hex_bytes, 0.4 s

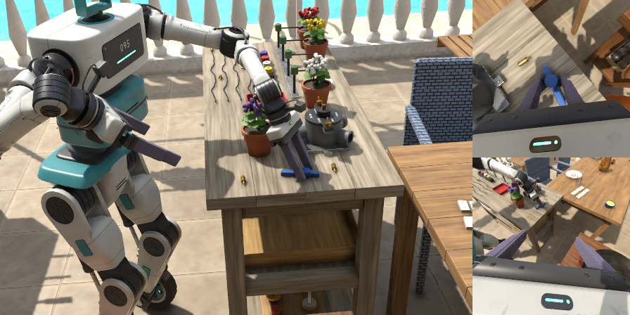R -194 590 1071, 59 66 46, 55 9 -83, 128. L 152 915 1456, 38 90 -19, -46 0 -89, 49. Base. Camera 932, -3 51 86, 100 5 0

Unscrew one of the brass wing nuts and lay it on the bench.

8008008008008008000008208027C68008008008F6800800800
